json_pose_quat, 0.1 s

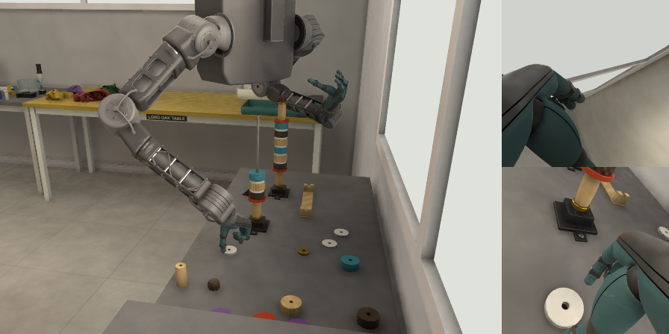R 229 -283 33, -15 0 -99, -6 100 0, 38, tips 15 11 125, 15 83 126, 7 44 74, -10 40 66. L 205 151 492, -18 -76 63, -96 -2 -29, 96, tips 15 12 123, 21 -106 124, 4 -106 125, -13 -107 122. Base. Camera 1085 -1022 695, -68 65 -34, 69 73 1
{"right": {"position": [0.229, -0.283, 0.033], "rotation": [0.074, 0.032, -0.997, 0.000], "gripper": 0.038, "thumb": [0.015, 0.011, 0.125], "index": [0.015, 0.083, 0.126], "middle": [0.007, 0.044, 0.074], "ring": [-0.010, 0.040, 0.066]}, "left": {"position": [0.205, 0.151, 0.492], "rotation": [0.587, 0.197, -0.383, 0.685], "gripper": 0.096, "thumb": [0.015, 0.012, 0.123], "index": [0.021, -0.106, 0.124], "middle": [0.004, -0.106, 0.125], "ring": [-0.013, -0.107, 0.122]}, "base": [0.000, 0.000, 0.000]}

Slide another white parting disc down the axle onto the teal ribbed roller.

{"right": {"position": [0.224, -0.283, 0.029], "ring": [-0.010, 0.040, 0.067]}}
